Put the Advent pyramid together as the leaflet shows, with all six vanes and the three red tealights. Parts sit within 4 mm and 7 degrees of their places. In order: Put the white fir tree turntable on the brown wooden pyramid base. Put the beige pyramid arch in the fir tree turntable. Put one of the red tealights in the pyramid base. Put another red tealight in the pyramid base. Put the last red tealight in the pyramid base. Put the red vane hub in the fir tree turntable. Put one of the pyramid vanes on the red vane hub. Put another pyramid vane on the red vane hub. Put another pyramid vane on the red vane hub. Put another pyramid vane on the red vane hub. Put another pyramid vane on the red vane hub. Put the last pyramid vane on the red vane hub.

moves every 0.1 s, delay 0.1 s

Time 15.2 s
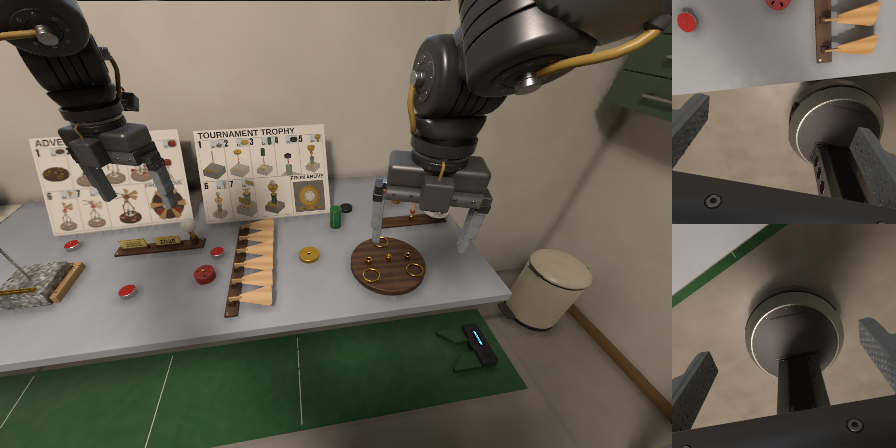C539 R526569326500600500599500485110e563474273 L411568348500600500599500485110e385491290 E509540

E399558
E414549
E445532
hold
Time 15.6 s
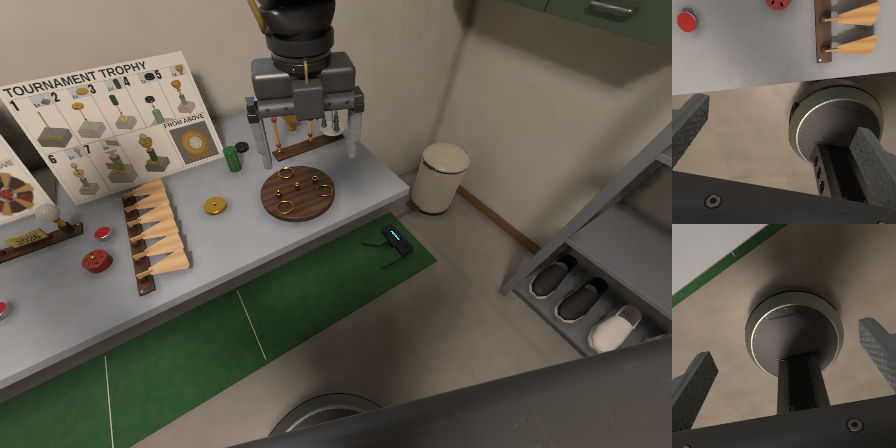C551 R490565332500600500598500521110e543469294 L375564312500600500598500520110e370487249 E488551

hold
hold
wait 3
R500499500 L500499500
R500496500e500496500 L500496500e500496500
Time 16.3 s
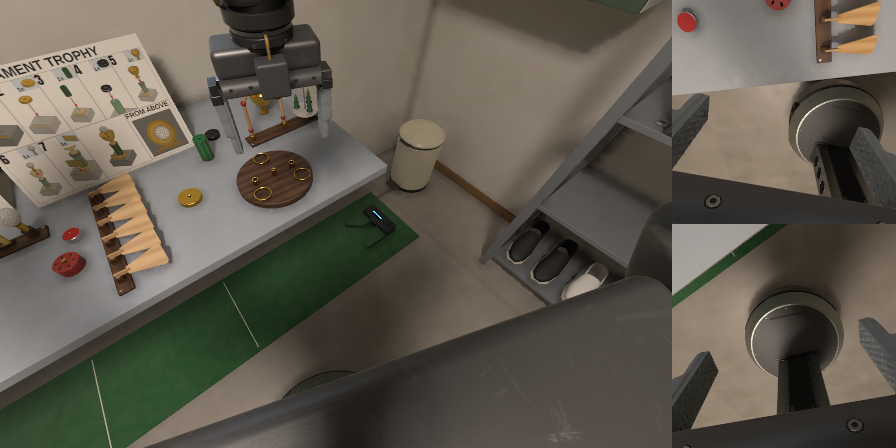C554 R480563331500600500595500530110e537468299 L368562300500600500595500530110e369486237 E483554

R500490500e500490500 L500490500e500490500
R501484500e500483500 L501484500e500484500
R501478499e500479500 L501478499e500479500
R500473499e501476498 L501473499e502475500
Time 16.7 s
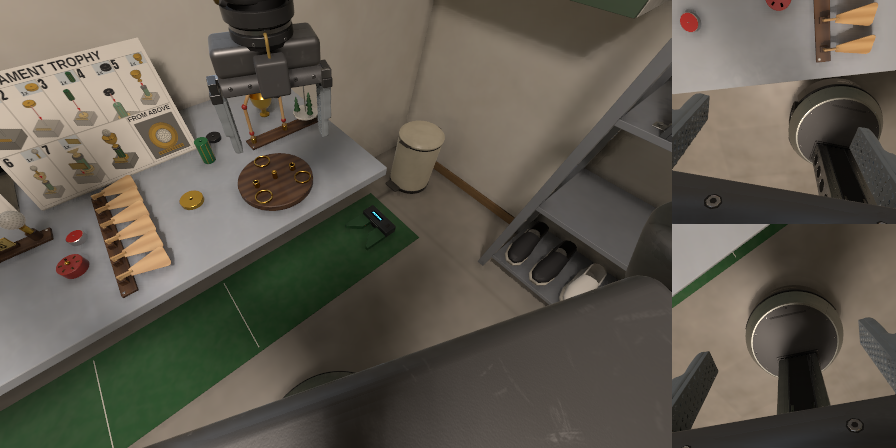C554 R480563331500600500595500530110e537467299 L368562300500600500595500530110e369485237 E483554

R500473500e501477498 L500472500e503475500
R500476500e501478499 L500476500e502477500
R500478501e500478500 L500478500e500478500
R500479500e500478500 L500479500e499479500
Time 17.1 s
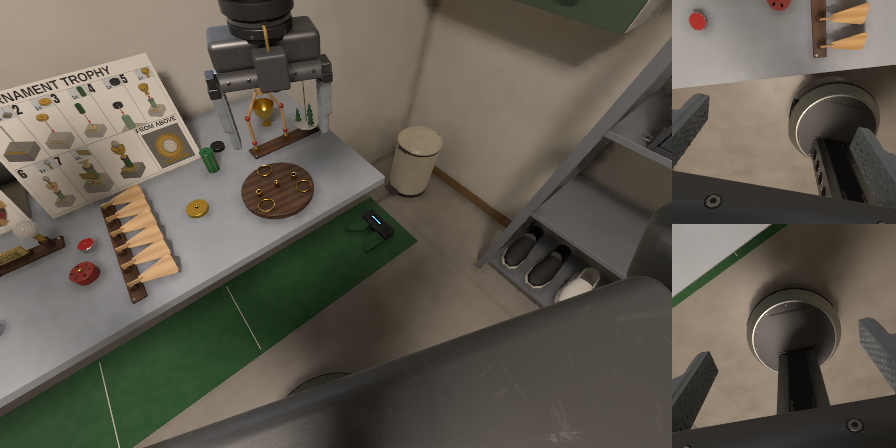C554 R480561331500600500595500530110e537468298 L368560300500600500596500530110e370485237 E483554

R500480500e500479501 L500480500e499480500
R500480500e500479501 L500480500e499480500
R500480500e500479501 L500479500e500479500
R500478500e500478500 L500477500e500478500
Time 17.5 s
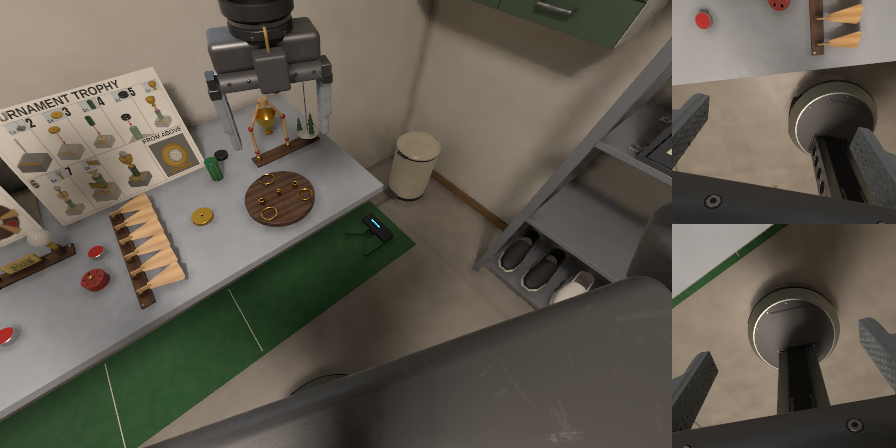C554 R480562331500600500595500530110e537467298 L368561300500600500595500530110e370484237 E483554

R501477500e500478499 L500478500e500478500
R501478500e500478500 L501479500e500479500
R500479500e500478500 L501479500e500478500
R500480500e500479501 L500479500e499479500
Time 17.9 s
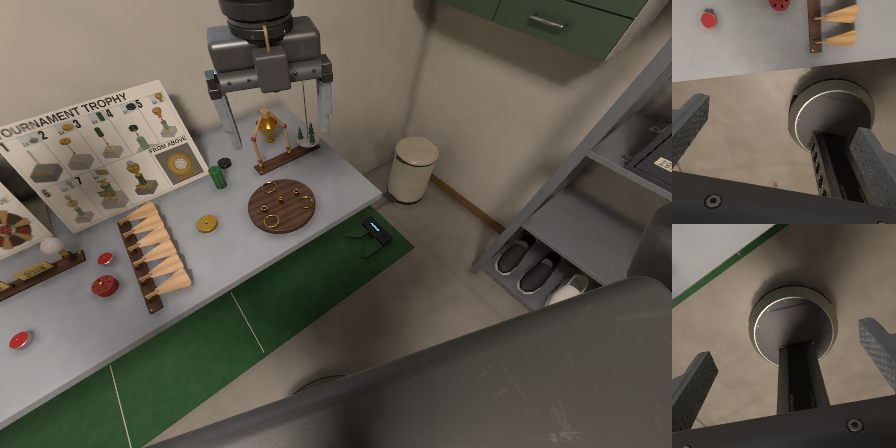C554 R481562331500600500595500530110e537468298 L368561300500600500595500530110e370485237 E483554

R500483500e499480502 L500483500e498481500
R500489500e499485503 L500489500e497486500
hold
R500499500 L500499500
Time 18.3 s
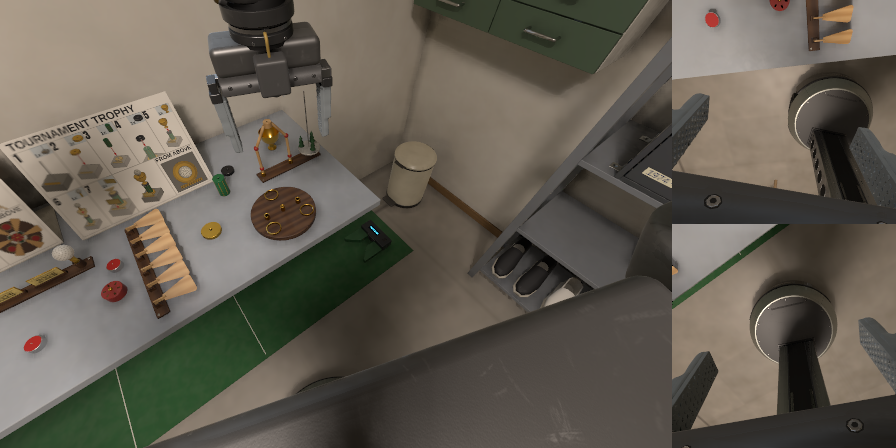C554 R480563331500600500595500530110e537468299 L368562300500600500595500530110e369485237 E483554

L500499500
hold
hold
B501500501
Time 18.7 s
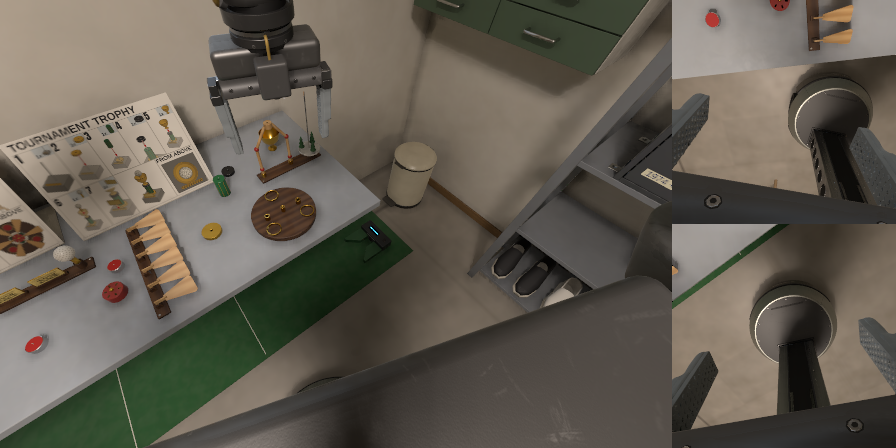C554 R480564331500600500595500530110e537468299 L368563300500600500595500530110e369486237 E483554

B509500508
B522500521
L498501502 B537501535
R496502505 B549502547
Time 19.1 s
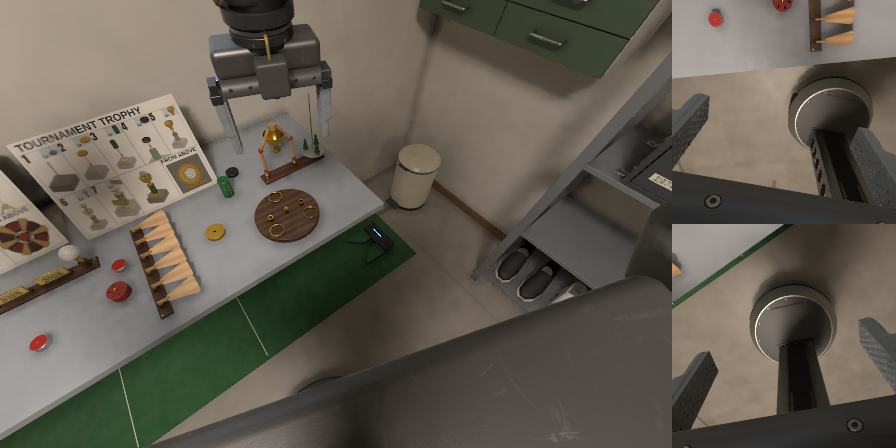C554 R480563331499600501595500530110e536469301 L367562300500600501595500530110e368486239 E483554

B557503555
B562503558
L498500499 B562503557
L500499497 B557503554
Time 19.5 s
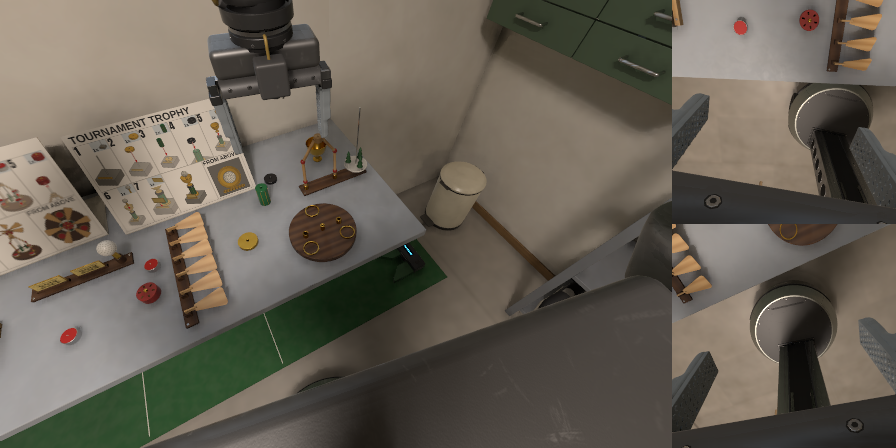C554 R480564331500600500595500530110e537468298 L367562300500600500595500530110e369486236 E483554

B550502548
B539502536
B525501523
L503498498
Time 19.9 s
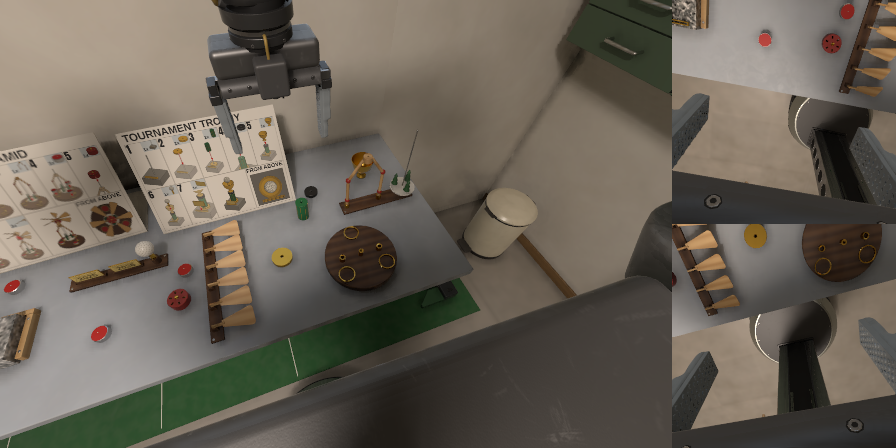C554 R480564331500600500595500530110e537468298 L367563300500600500595500530110e370486236 E483554

R504498495 L504497497
hold
hold
R500500502
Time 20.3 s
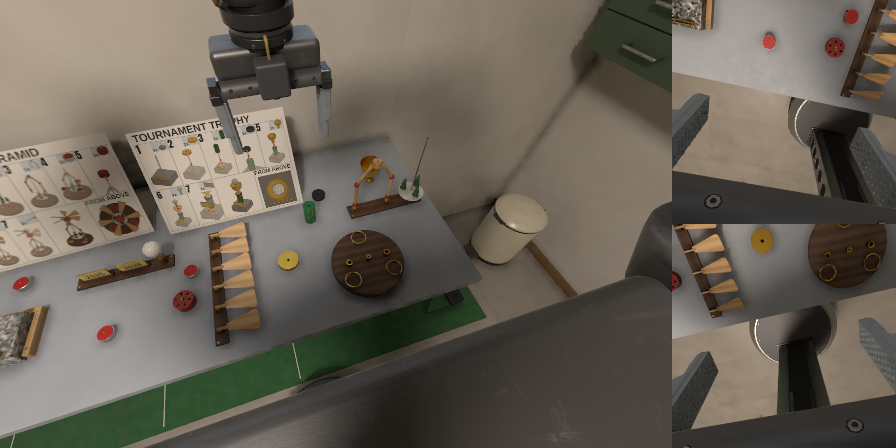C554 R480564331500600500595500530110e537468299 L368563300500600500595500530110e369486237 E483554

hold
hold
hold
hold
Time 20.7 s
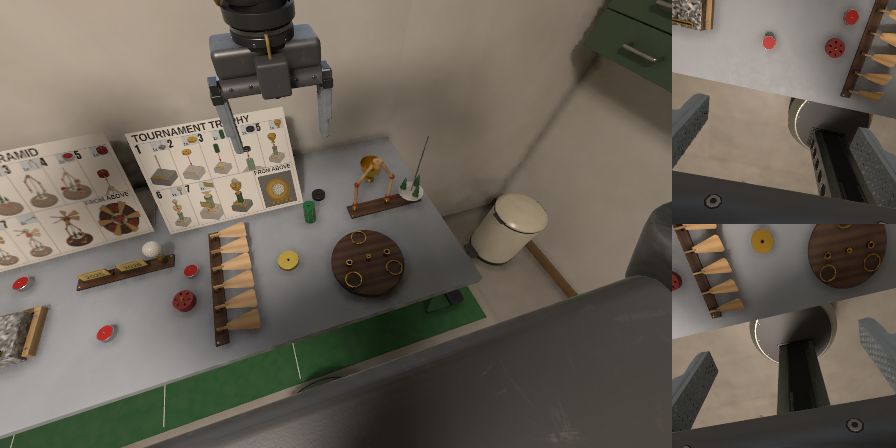C554 R481563331500600500595500530110e538468298 L368563300500600500595500530110e370486237 E483554

hold
R501501501500501500495
R506505508500504500500e506503509
R514509515500509500484e514508520
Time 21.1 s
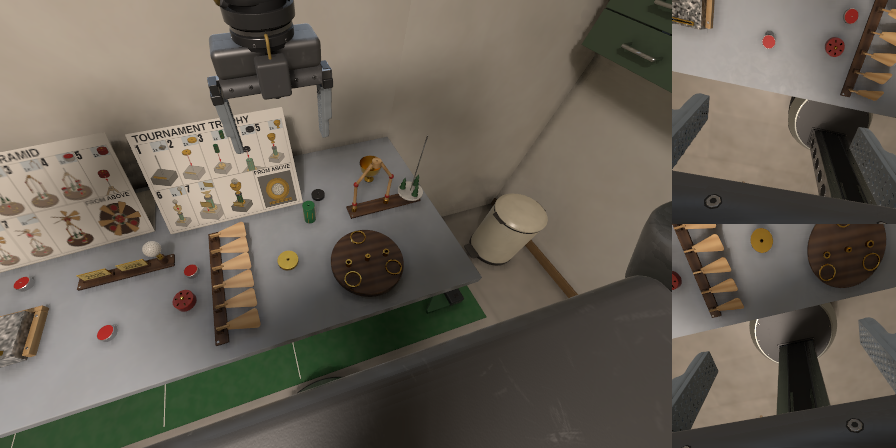C554 R481563331500600500596500530110e537468299 L367562300500600500595500530110e369486237 E483554

R526514523500516500500e522513530
R535518530500523500489e528518536
R540522535500529500500e533524540
R541523538500533500488e535528539
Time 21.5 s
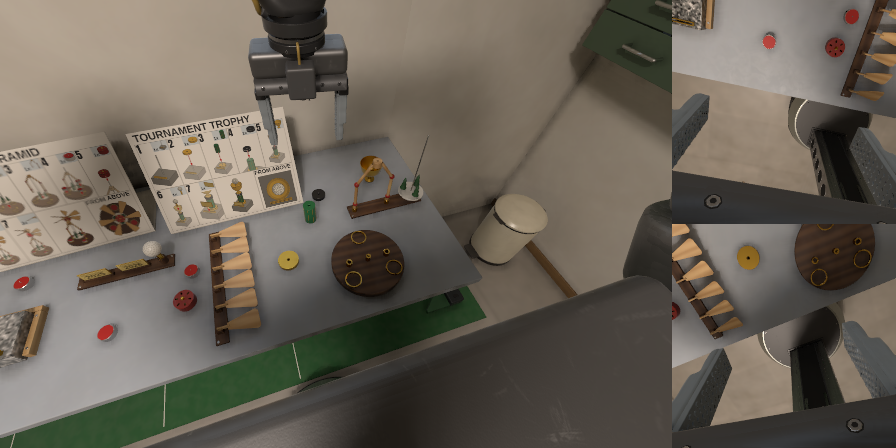C554 R490569340500600500600500508083e546473311 L368563300500600500595500530110e369486237 E483554

R541523538500534500500e535531537
R542522538500534499488e536534535
R542522537501534499500e535537532
R542523538501535499488e532536526
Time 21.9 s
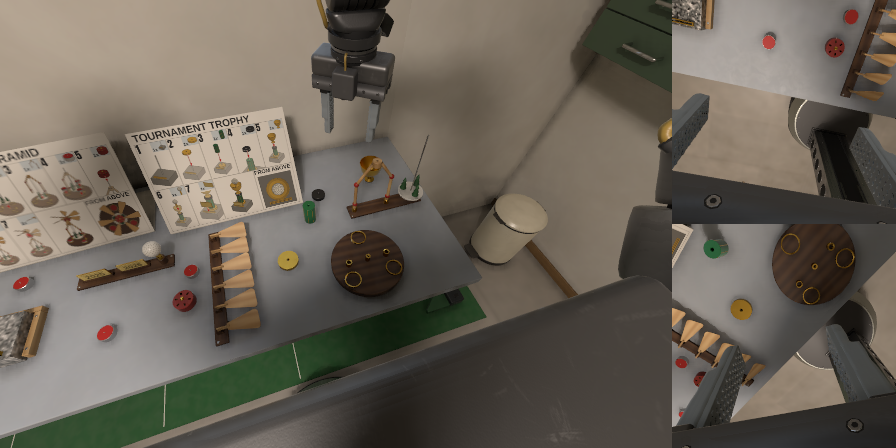C554 R507578356500600499592500461059e561486326 L368563300500600500595500530110e369486237 E483554

R542524538501535500500e530536522
R541523538500535500493e525532517
R541523537500535500500
R541523537501534499500
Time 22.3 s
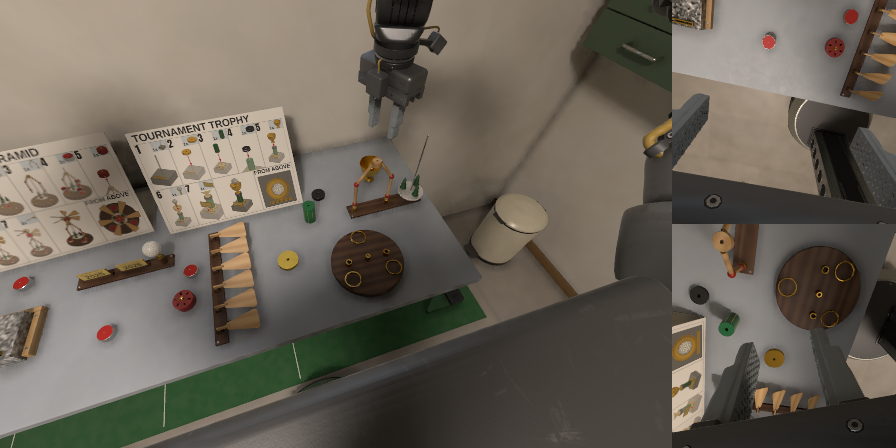C554 R524588372499600499561500421040e573501336 L368562300500600500595500530110e369486237 E483554

R540524537501534499500
R540525538501535499500
R539526537501534500500
R540526537501534500500
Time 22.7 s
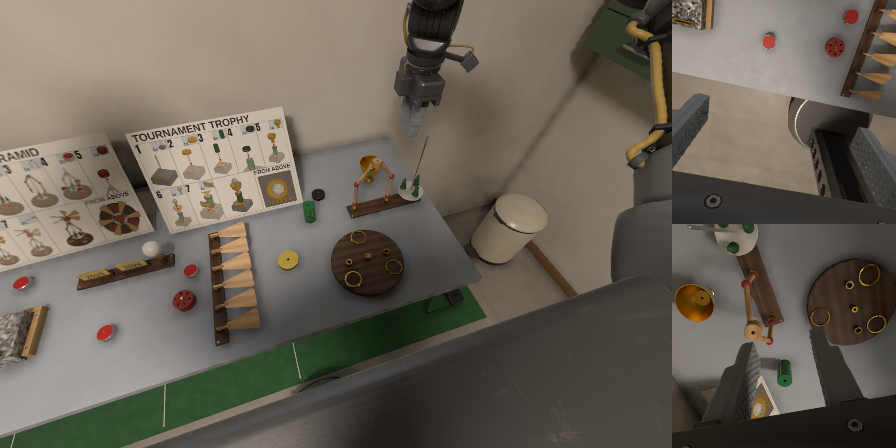C554 R542598387500600499516499401040e579512341 L368562300500600500595500530110e369486237 E483554

R537526535501530500500
R532523531501525500500
R524518523501517500500
R515511516501510500500
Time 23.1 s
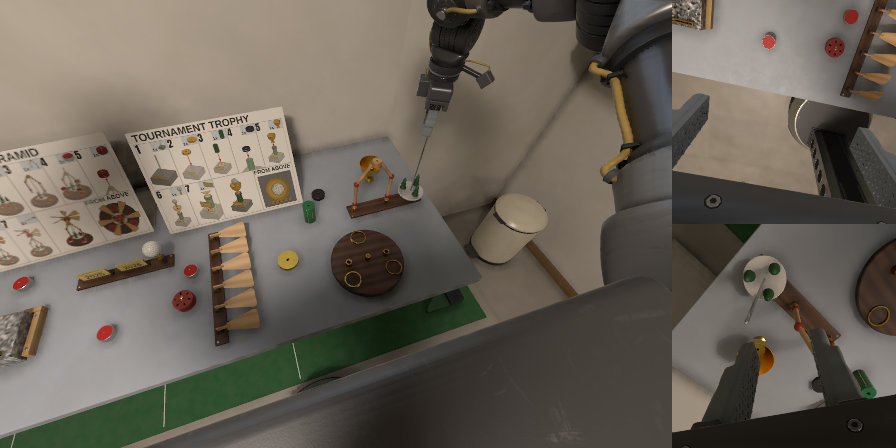C554 R557609401500600499472499404040e578524345 L367562300500600500595500530110e369486237 E483554

R507505508
hold
hold
hold
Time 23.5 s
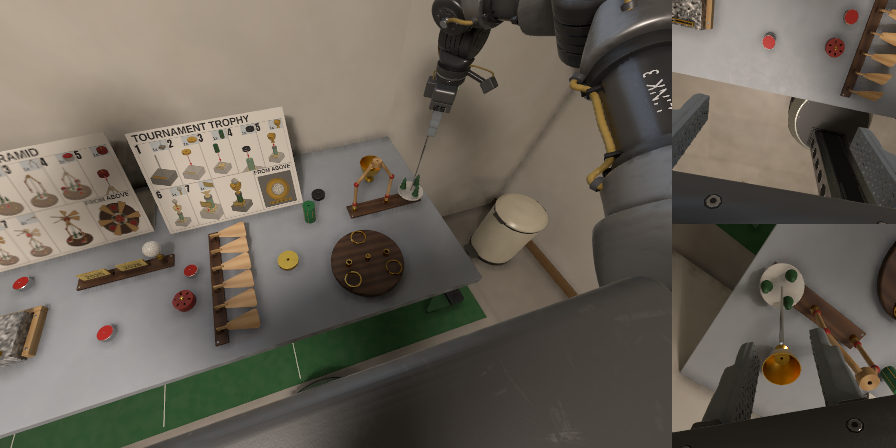C554 R562612406500600500463500407040e577528346 L368562300500600500595500530110e369486237 E483554

R500500501500501500500
hold
R499504501500500500491
R497511503
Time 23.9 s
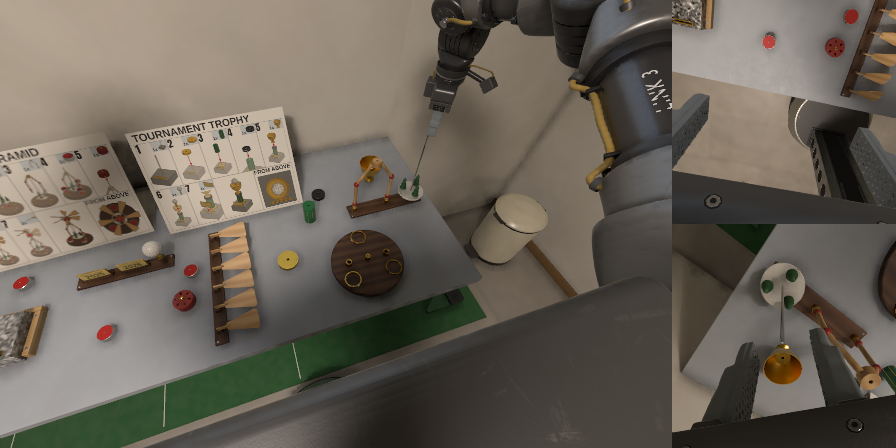C554 R562612406500600500462500407040e576528346 L368562300500600500595500530110e369486237 E483554

R497520504500500500484
R498526503e497524505
R499529501500500500494
R501528500
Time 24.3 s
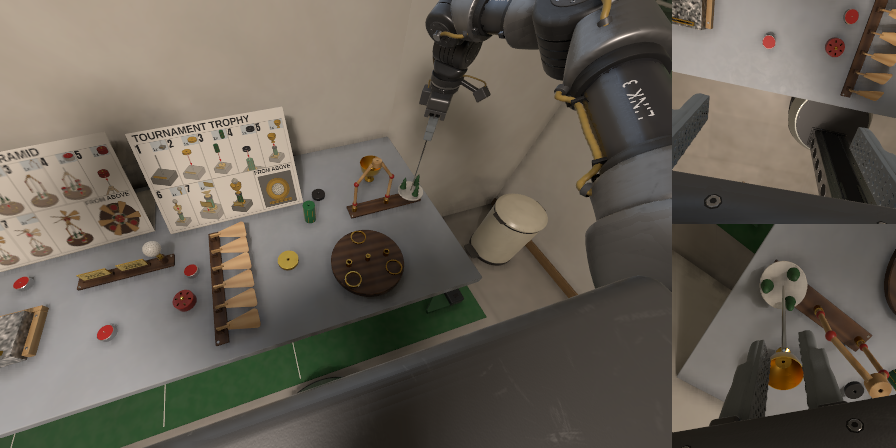C554 R561619407500600500463500407024e575534348 L368562300500600500595500530110e369486237 E483554

R501524500
R500518500
R499511500
hold
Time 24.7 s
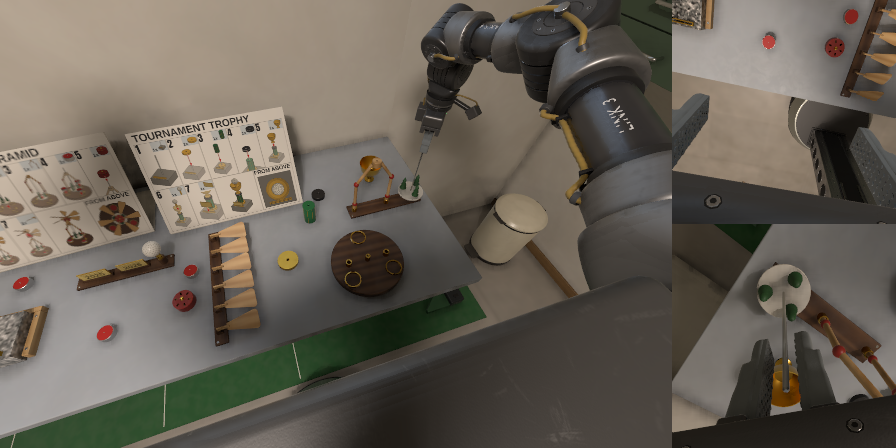C554 R561630407500600500463500407018e574541349 L368562300500600500595500530110e369486237 E483554

hold
hold
R501500500500500500482
hold
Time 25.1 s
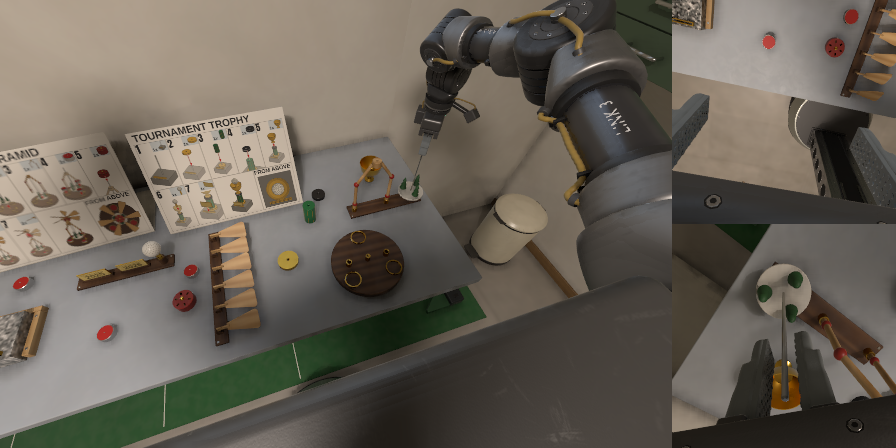C554 R561631407500600500463500407018e574542349 L368562300500600500595500530110e369486237 E483554

hold
hold
hold
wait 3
R500490499
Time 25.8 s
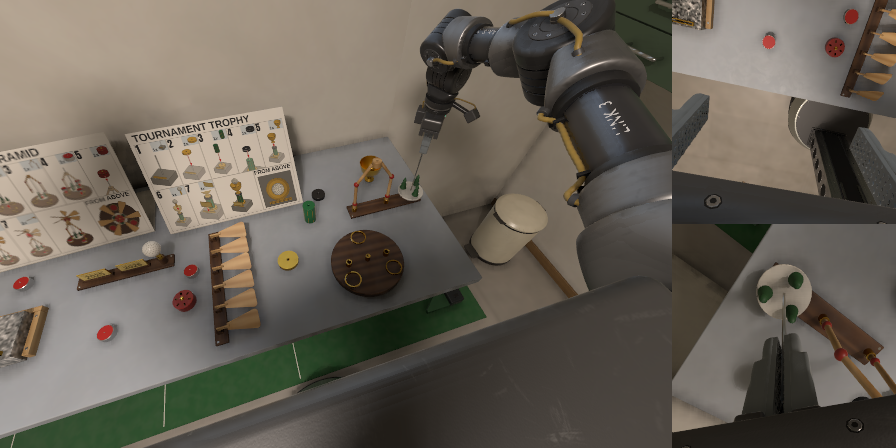C554 R561631407500600500463500407003e574542349 L368562300500600500595500530110e369486237 E483554

R500482499
R501477495
R502479488
R505480473
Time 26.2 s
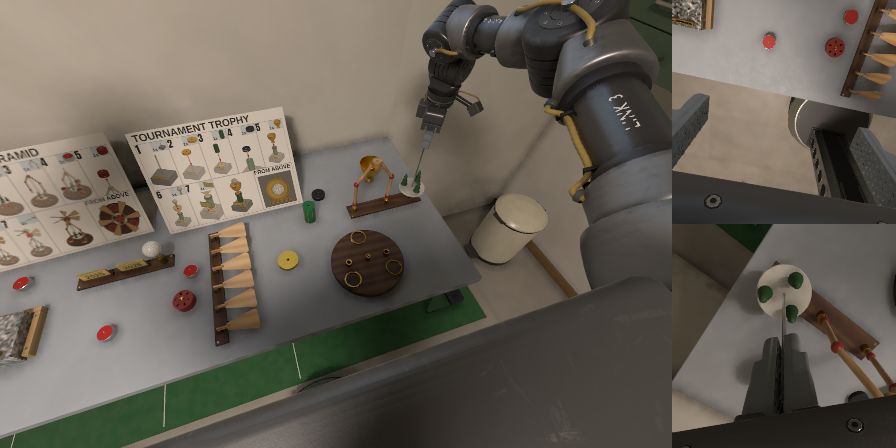C554 R561625407500600500463500407003e576538348 L368562300500600500595500530110e369486237 E483554

R507483460
R505484450500501500500
R500484445
R493486444499501500500e535487481
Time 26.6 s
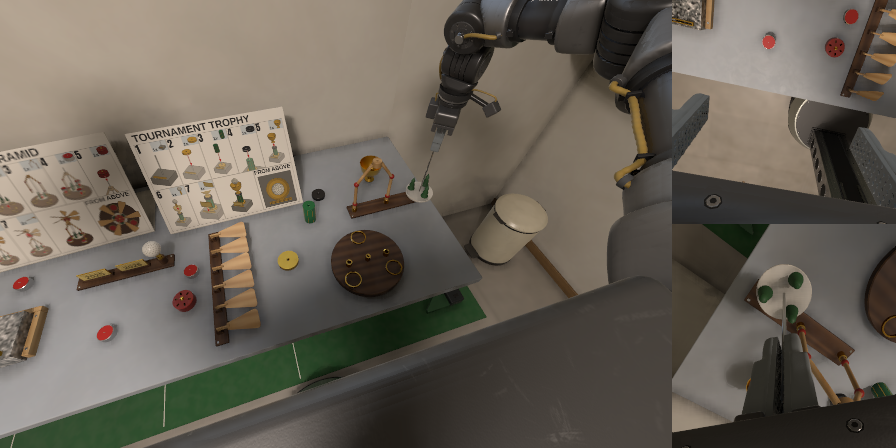C554 R563618392500600501462501407003e594530342 L368562300500600500595500530110e369486237 E483554

R486489444e524488485
R477493447499501500500e510491492
R470496451499502500500e500494498
R462499456e486496506
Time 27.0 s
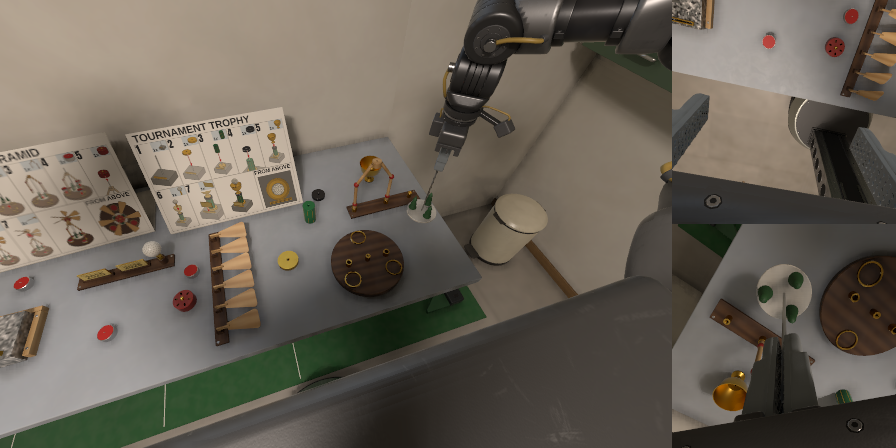C554 R559614372500600501461501408003e605525336 L368562300500600500595500530110e369486237 E483554

R456501461e476496511
R451504468499501501500e465497515
R448506473
R450507480499501500500
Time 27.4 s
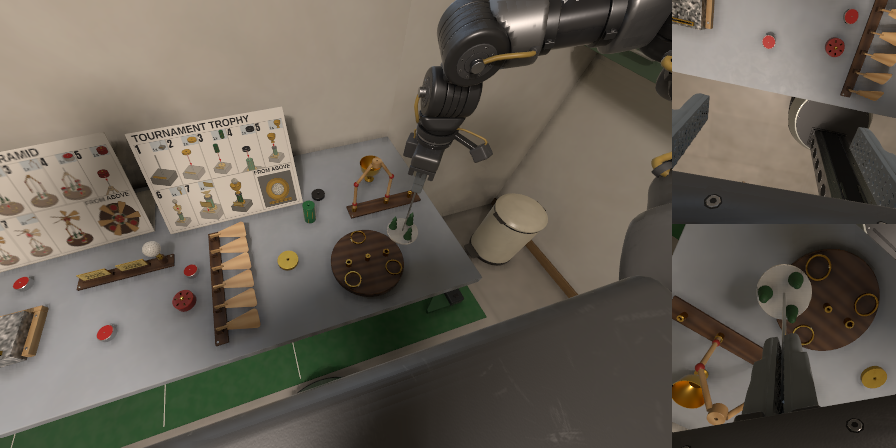C554 R540613353500600501459501409003e596523340 L367562300500600500595500530110e369486237 E483554

R456509486
R471512492
R485514496
R496510499
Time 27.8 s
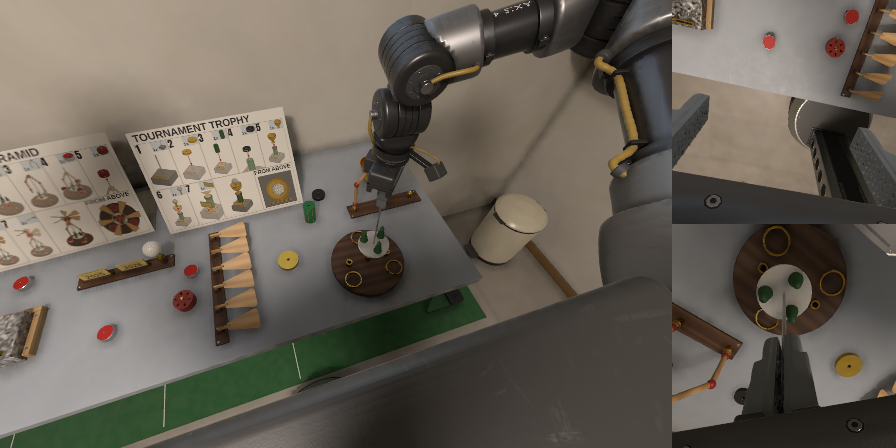C554 R523617346500600500459500409003e579525345 L368563300500600500595500530110e370486237 E483554

hold
hold
hold
hold
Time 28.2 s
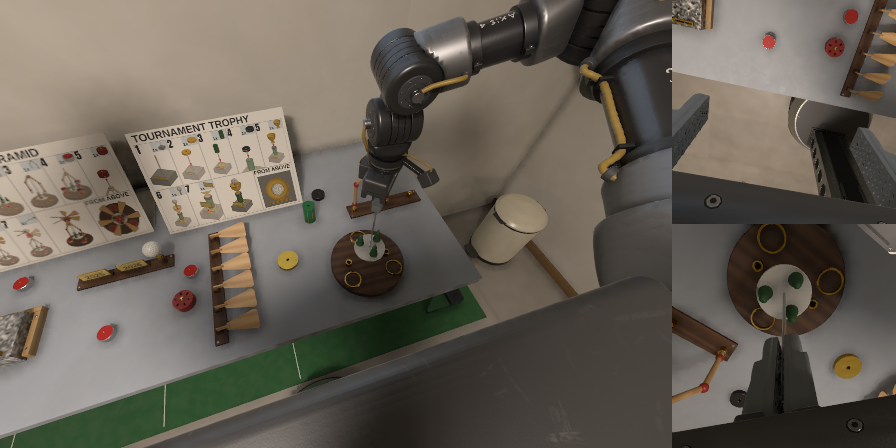C554 R522620346500600500459500409003e577527346 L367562300500600500595500530110e369486237 E483554

hold
R501504497501501500500
R501509495501501501500
R501512496501500501500
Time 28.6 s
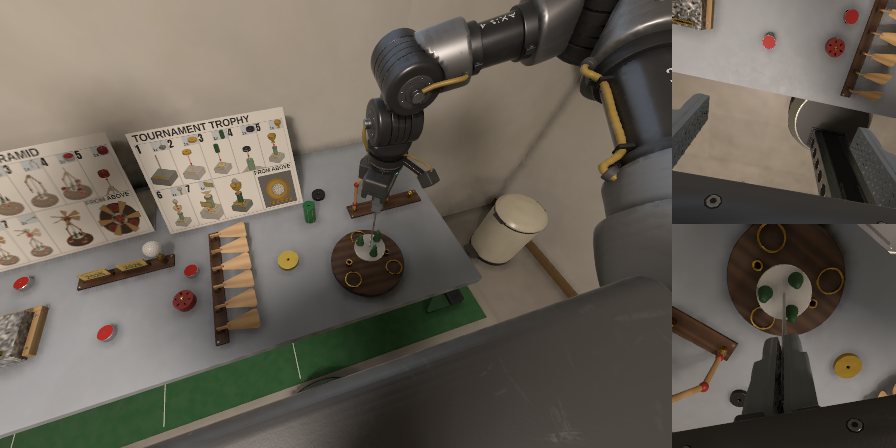C554 R522620346500600500458500409003e578527346 L368562300500600500595500530110e369486237 E483554

R500512498
R500513499
R500514500
R500509500
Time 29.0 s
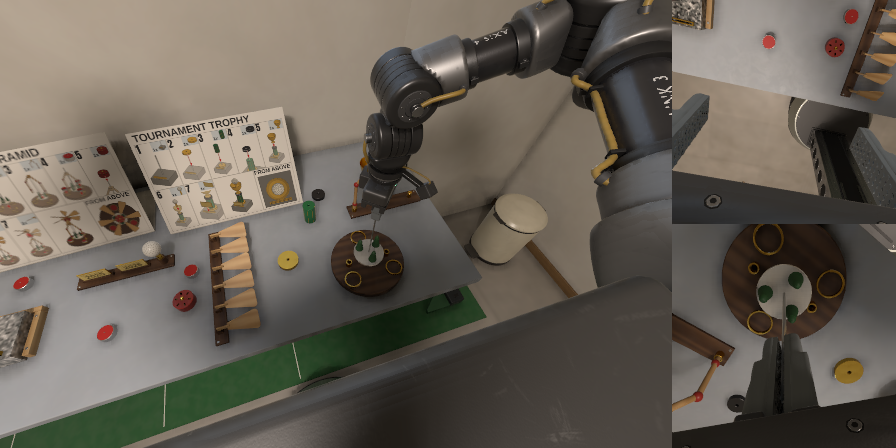C554 R522626345499600501458500409003e577531347 L368562300500600500595500530110e369486237 E483554

R500503500
hold
hold
R500500500500500500517
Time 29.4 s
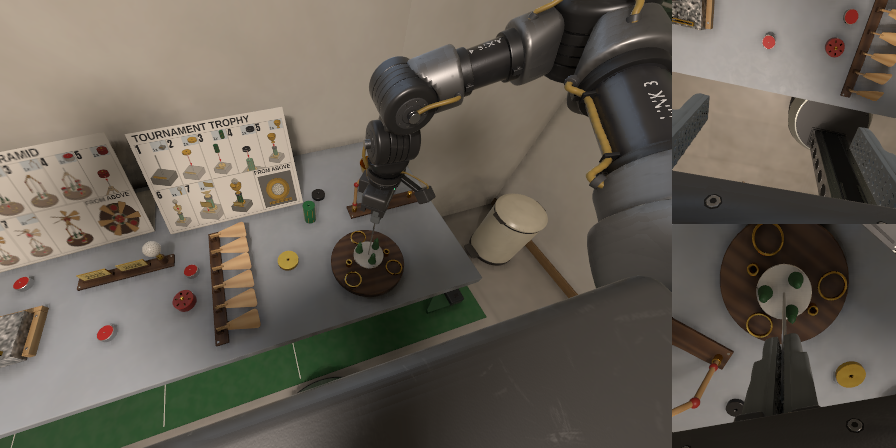C554 R522628345499600501458500409003e577533347 L368562300500600500595500530110e369486237 E483554

hold
hold
hold
hold
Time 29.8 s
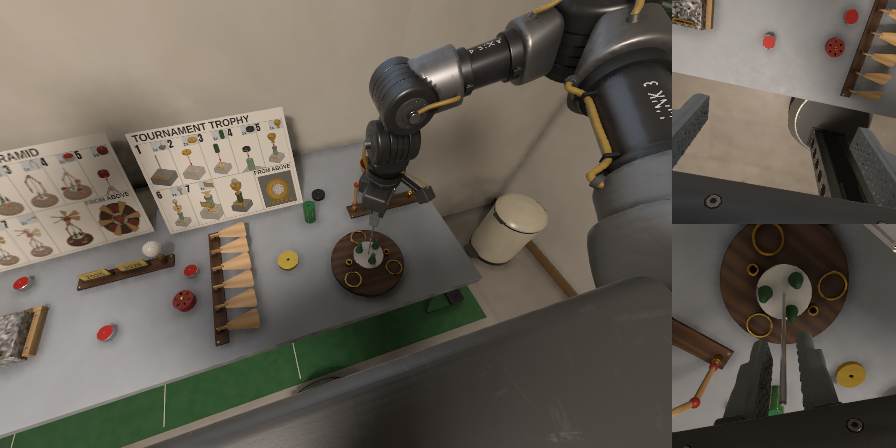C554 R522628345499600501458500409020e577533347 L368562300500600500595500530110e369486237 E483554

hold
R500489500500500500503
R500476500500500500510e501479495
R500463501
R501458506500497500506
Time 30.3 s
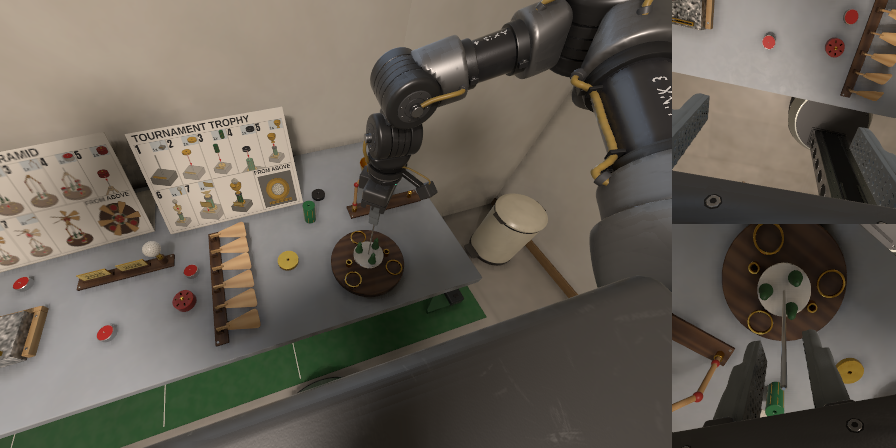C554 R522624345499600501458500409030e578529346 L368562300500600500595500530110e369486237 E483554

R503466525500489500500
R506480545499481499506
R508498557499476499500
R507510560500474500504
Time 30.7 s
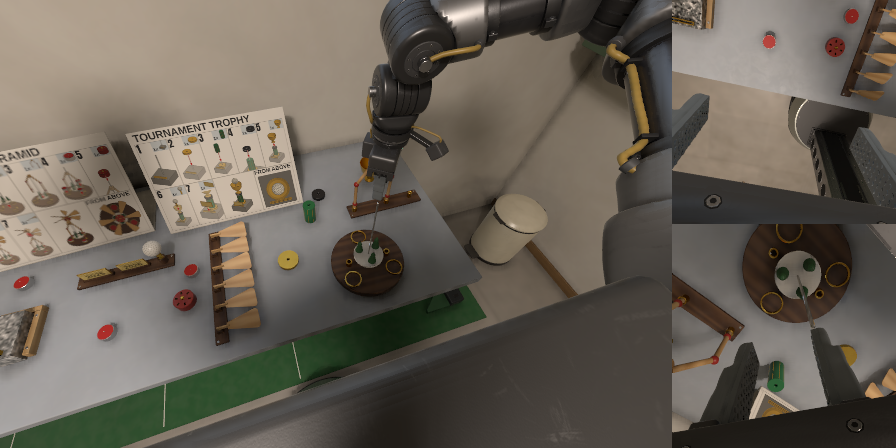C554 R523610352499600501468501405042e580521344 L368562300500600500595500530110e369486238 E483554

R507519559500474500500e481510507
R507523557500474499500e474512508
R506525552501476499500e472515508
R505525547501479500500e474523508
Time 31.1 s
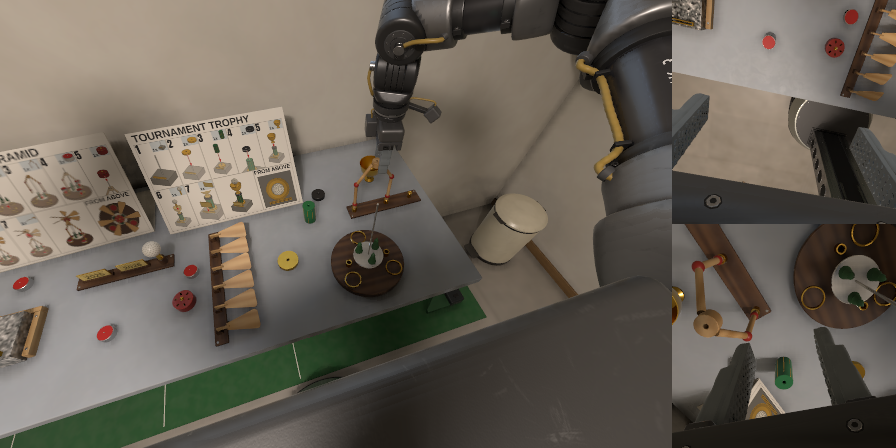C554 R525615376500600499504499400046e573524346 L368562300500600500595500530110e369486237 E483554

R504521536501484500500e480523506
R503516524501489500500
R502508512
R501502503501498500500
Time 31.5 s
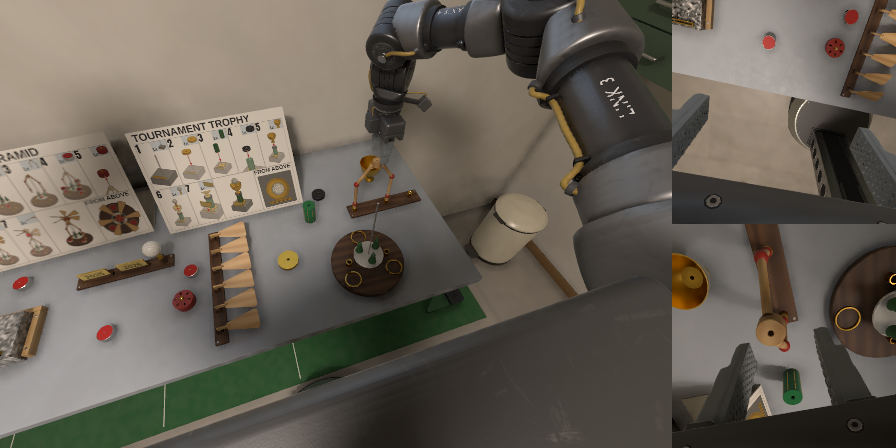C554 R528624393500600499531499405046e563532349 L368562300500600500595500530110e369486237 E483554

R500500500
hold
hold
hold
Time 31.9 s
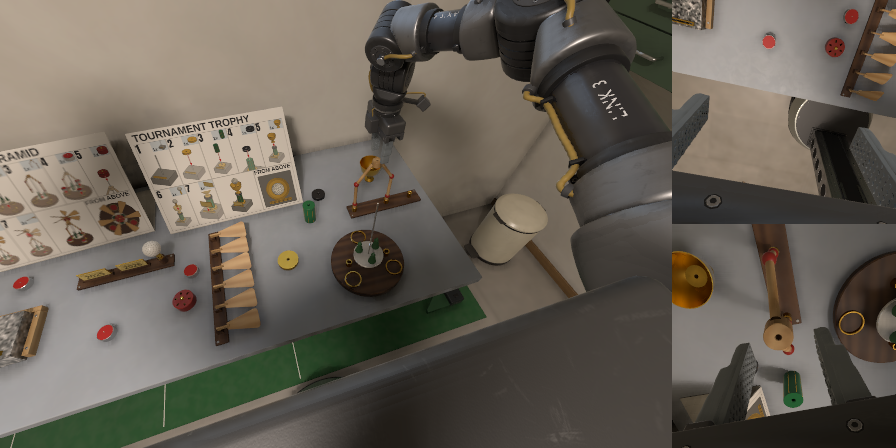C554 R528625396500600500534500406046e563533349 L368562300500600500595500530110e369486237 E483554

hold
R499506501500502500495
R499513502500503500492
R499517502500503500500
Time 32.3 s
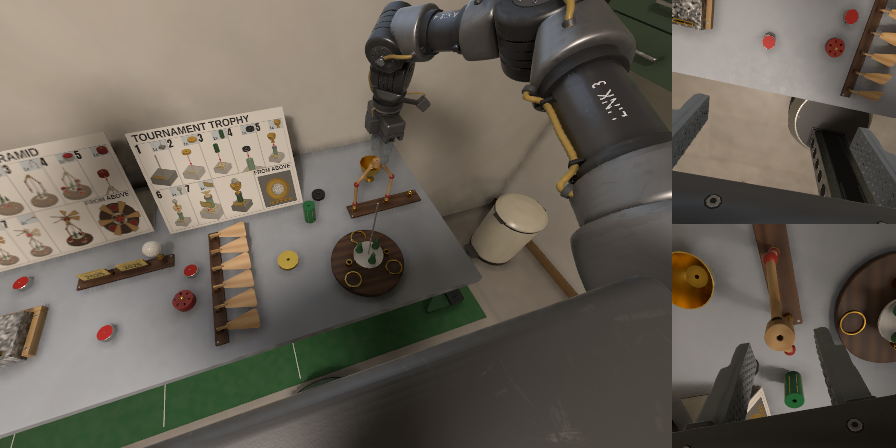C554 R528626396500600500533500406046e562534349 L368562300500600500595500530110e369486237 E483554

R500517502
R500515501
R500512500
R500506499
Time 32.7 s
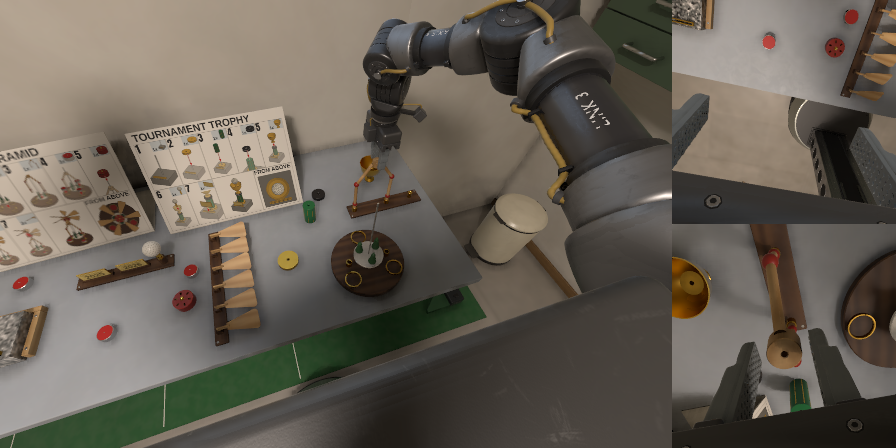C554 R528632396500600500530500405038e561539350 L368562300500600500595500530110e369486237 E483554

R500503499
hold
R500500500500500500462
hold
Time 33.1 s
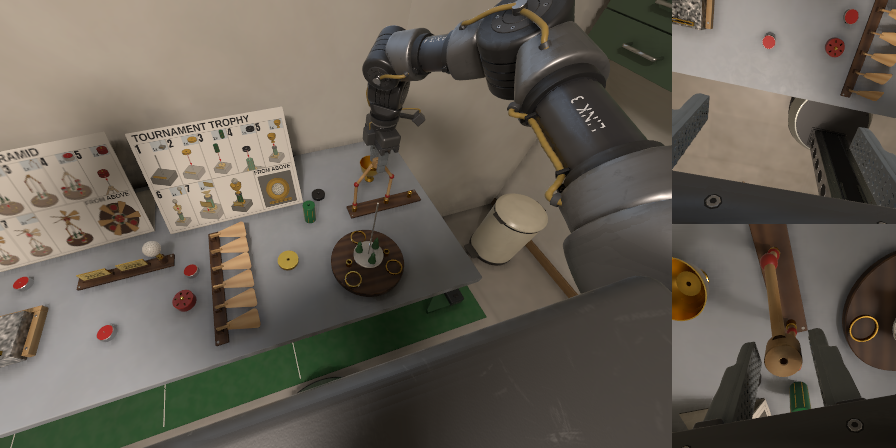C554 R527635396500600500531500405038e561540350 L368562300500600500595500530110e369486237 E483554

hold
hold
hold
hold
R500490500
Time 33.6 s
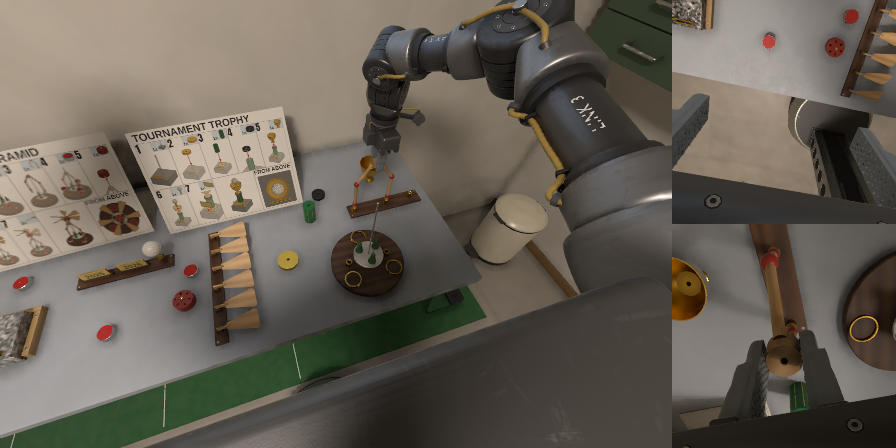C554 R527635396500600500531500405025e561540350 L368562300500600500595500530110e369486237 E483554

R500481499
R498474493
R496474484
R494473470
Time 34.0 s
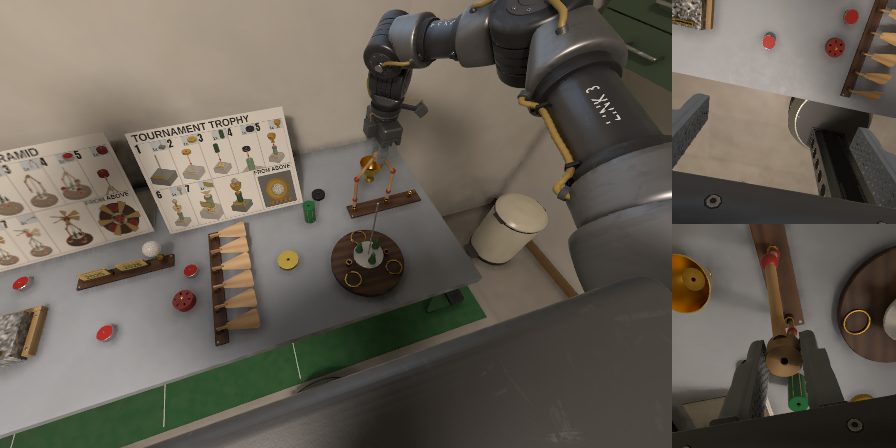C554 R527627394500600500531500405025e562535349 L368562300500600500595500530110e369486237 E483554

R491473457
R488475447
R488481444
R488485445
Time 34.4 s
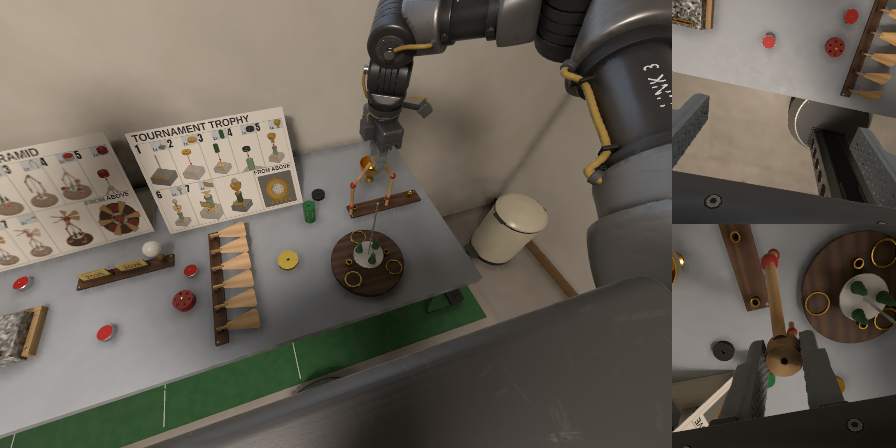C554 R523618379500600501531501405025e571526347 L368562300500600500595500530110e369486237 E483554

R489488449
R491491461
R494494473
R497496486
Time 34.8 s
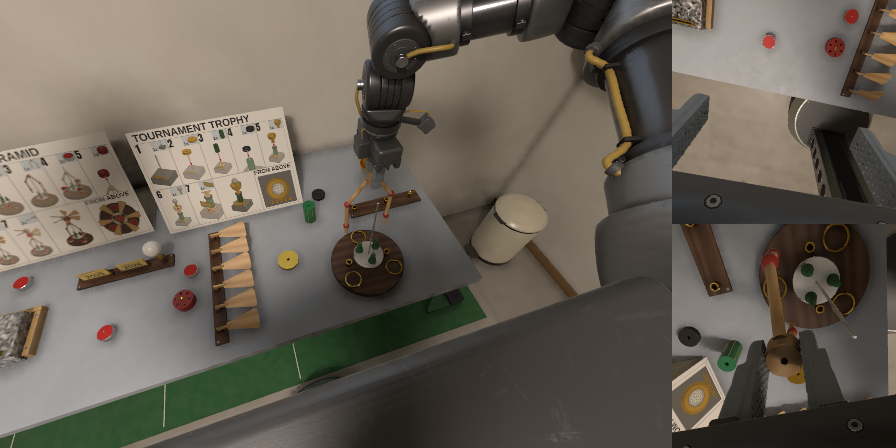C554 R519612358500600501531501405025e575522345 L368562300500600500595500530110e369486237 E483554

R499499495
hold
hold
R502501492
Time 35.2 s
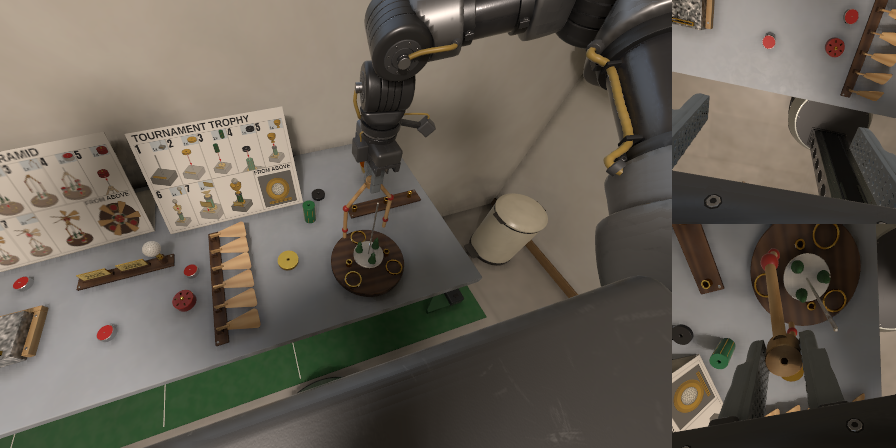C554 R518611355500600500530500405025e575522345 L368562300500600500595500530110e369486237 E483554

R505501483
R507501478
R507502479
R505504484
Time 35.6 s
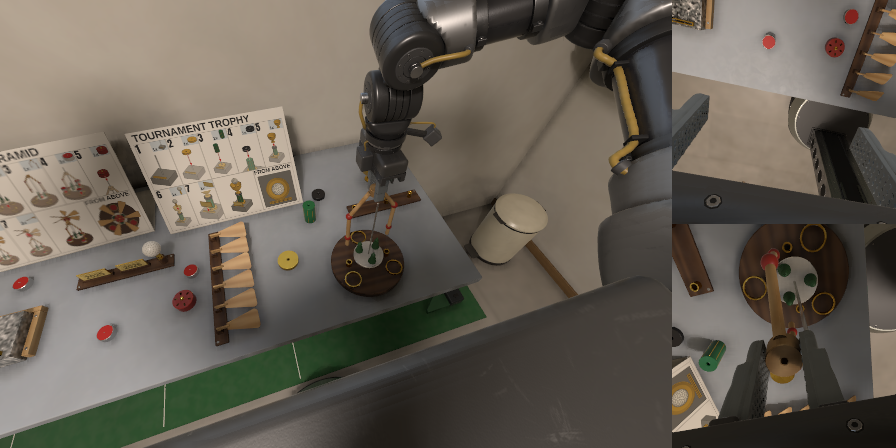C554 R520612349500600500530500405025e577522345 L368562300500600500595500530110e369486237 E483554

R503506491
R501507497
R500508500
hold
